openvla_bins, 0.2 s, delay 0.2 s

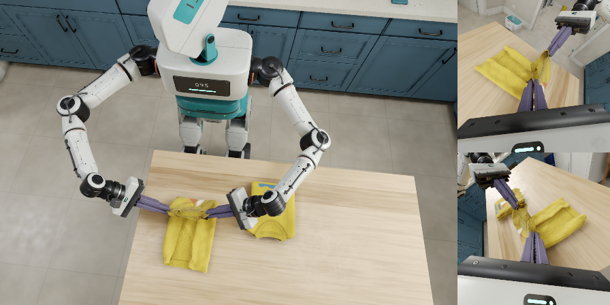R -228 203 1041, 75 39 53, -55 82 17, 3. L -64 216 1033, -77 24 60, -38 -92 -13, 4. Base. Camera 1155, 0 -40 -92

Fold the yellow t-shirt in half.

128 130 127 130 129 130 0 128 130 127 130 127 126 0 128 128 128
